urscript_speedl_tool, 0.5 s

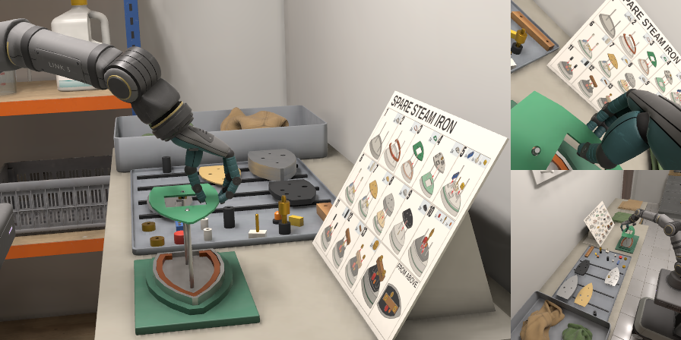R -77 321 1158, -1 100 3, 100 1 7, 16, tips 12 24 104, 17 52 105, 3 52 105. Base. Camera 467, -1 24 97, 100 4 0

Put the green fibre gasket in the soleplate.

speedl(in_tool([-0.001, 0.000, 0.020, 0.00, 0.00, 0.00]), a=5)
rq_move(251)
set_thumb([0.000, 0.000, 0.000])
set_index([0.000, 0.000, 0.000])
set_middle([0.000, 0.000, 0.000])
set_base([0.000, 0.000, 0.000])
